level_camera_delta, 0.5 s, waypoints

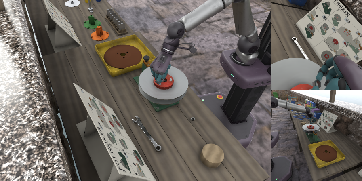R 126 728 740, 0 100 1, -57 0 -82, 5, tips 18 32 106, 18 60 108, 7 45 62, -10 43 56, -22 41 51. Base. Camera 1674, 1 73 68, 100 -1 0

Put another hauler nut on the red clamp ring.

R492516510500498500495t500505497i501493496m500500500r500499500l501499501 B500500500
